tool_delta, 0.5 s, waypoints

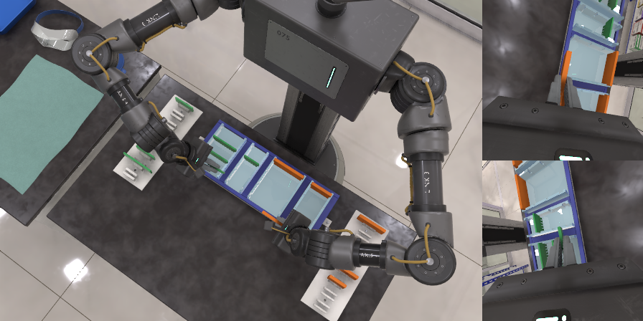R -69 1355 442, 57 82 -3, -51 33 -79, 5. L 123 1354 272, -27 86 43, 56 -22 80, 9. Base. Camera 1454, 1 95 32, 100 -1 0

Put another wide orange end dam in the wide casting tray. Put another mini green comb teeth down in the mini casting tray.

R540469561510502504495 L548527554493501497491 B500500500
